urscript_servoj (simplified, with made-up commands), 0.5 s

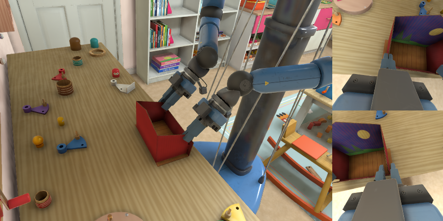R joints -50 -20 104 -40 -62 66, 377 -53 79, 69 -5 -72, -7 -100 0, 20. L joints -26 -27 108 -22 -42 32, 398 125 79, 70 -6 -71, -8 -100 0, 1. Torso joints 737. Camera 736 512 560, -44 -67 -61, -86 50 7
right: servoj([-0.8803, -0.3443, 1.8193, -0.6919, -1.0847, 1.1591])
right: rq_move(202)
left: servoj([-0.4453, -0.4636, 1.8922, -0.3854, -0.7244, 0.5581])
left: rq_move(253)
set_torso([0.737])

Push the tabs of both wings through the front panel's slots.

right: servoj([-0.8089, -0.3742, 2.0408, -0.4353, -1.2122, 0.6181])
left: servoj([-0.4420, -0.4588, 1.8900, -0.3766, -0.7347, 0.5478])
left: rq_move(255)
